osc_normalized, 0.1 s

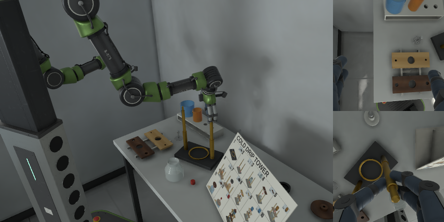R 418 -541 970, -9 -9 -99, -76 -64 13, 2, tips 0 -10 144, 12 10 147, -12 7 146. L 524 -57 998, 28 -29 -91, -59 -80 7, 126, tips 0 75 145, 12 -74 147, -12 -74 147. Base. Camera -689 -975 1690, 75 45 -48, 47 -88 -10

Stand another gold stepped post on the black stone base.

[0.002, -0.001, 0.000, 0.003, 0.001, -0.214, 1.00, 0.000, 0.000, 0.000, 0.000, 0.000, 0.000, 0.000, 0.000, 0.000, 0.000, 0.000, 0.000, 0.000, 0.000, 0.000, -1.00, 0.000, 0.000, 0.000, 0.000, 0.000, 0.000, 0.000, 0.000, 0.000, 0.000, 0.000, 0.000]
